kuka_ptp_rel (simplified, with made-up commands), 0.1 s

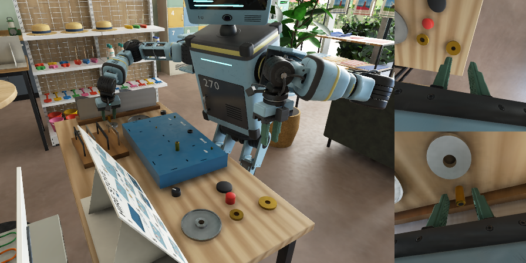R joints 106 70 -108 104 72 -87 -37, 413 -483 28, -9 -33 -94, 96 -28 1, 41. L joints 121 84 -88 125 100 -103 -64, 341 401 214, -1 1 -100, -96 28 1, 30. Torso joints 476. Base. Camera 1009 751 614, -63 -62 -46, -70 71 0

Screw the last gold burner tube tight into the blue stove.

R: PTP_REL {A1 -0.01, A2 -0.07, A3 -0.01, A4 -0.08, A5 0.03, A6 -0.04, A7 -0.03}
R: GRIP(1.2)
